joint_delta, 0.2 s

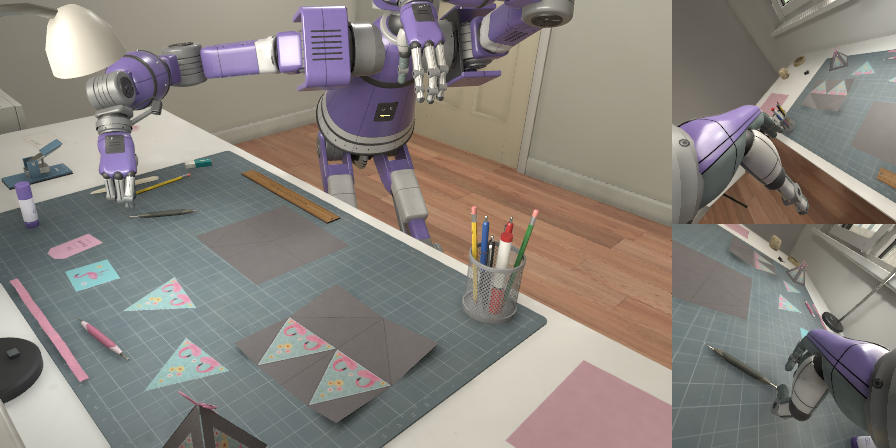R joints -32 66 76 90 98 -60 -27, 366 -610 34, 0 0 -100, 100 2 0, 13, tips 17 27 106, 17 67 107, 6 43 74, -10 40 66. L joints 155 7 -78 98 81 -102 89, 476 -94 273, 0 0 -100, -100 0 0, 96, tips 15 12 123, 21 -106 124, 4 -106 125, -13 -107 122. Torso joints 237. Camera 1453 -457 559, -85 20 -48, 22 98 1

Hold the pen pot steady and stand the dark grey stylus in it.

R509499453491508536478501t500500500i500500500m500500500r500500500
